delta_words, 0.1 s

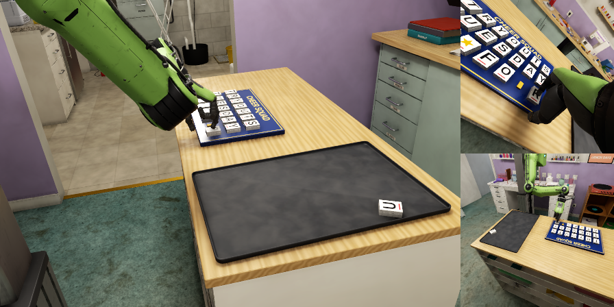R -105 418 938, -4 99 -11, 98 7 21, 27, tips 15 18 124, 15 76 125, 7 43 73, -10 40 65. Base. Camera 1344, -3 48 88, 100 7 0

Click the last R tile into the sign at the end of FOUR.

R left 2 up 5 away 1 tipaway 0 open 1t500500500i500499502m500500500r500500500 B500500500
